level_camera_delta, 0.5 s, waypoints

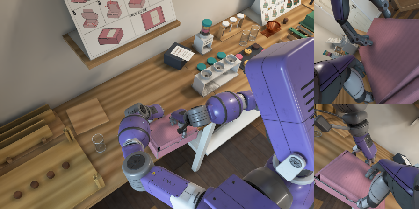R 113 1019 604, 5 100 -8, -50 10 86, 65, tips 15 8 124, 21 87 125, 5 90 125, -12 81 122. L -1 1071 686, -16 95 27, -86 0 -51, 51, tips 15 -14 124, 21 -79 125, 4 -80 125, -12 -80 122. Base. Camera 1121, 2 81 59, 100 -2 0

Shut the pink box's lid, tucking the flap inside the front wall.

R503517497496500498503t500497500i500502500m499498501r500508500 L500500500500500500499t500500500i500500500m500500500r500500500
